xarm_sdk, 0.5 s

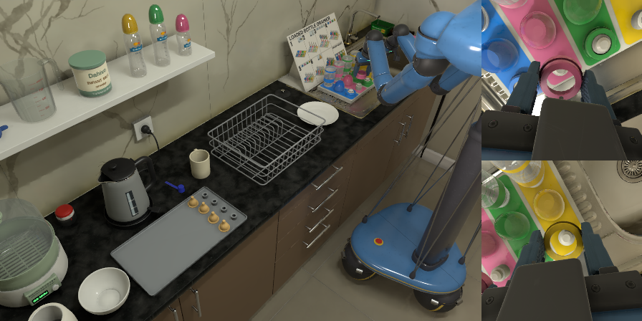R 640 -208 116, 47 -3 -88, -8 -100 0, 49. L 596 -54 106, 23 -11 -97, -42 -91 0, 55. Base. Camera -665 1427 1152, 64 -39 -66, -52 -85 -1
right.set_servo_cartesian([639.7, -207.7, 116.0, -179.7, -28.2, -4.7])
right.set_gripper_position(447)
left.set_servo_cartesian([596.2, -54.2, 106.2, 179.9, -15.0, -24.8])
left.set_gripper_position(496)
base.move(0.0, 0.0, 0.0)

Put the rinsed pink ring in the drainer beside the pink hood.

right.set_servo_cartesian([638.1, -208.1, 85.7, -179.9, -28.6, -4.9])
right.set_gripper_position(345)
left.set_servo_cartesian([594.4, -54.9, 74.8, 180.2, -11.7, -24.9])
left.set_gripper_position(394)
base.move(0.0, 0.2, 0.0)
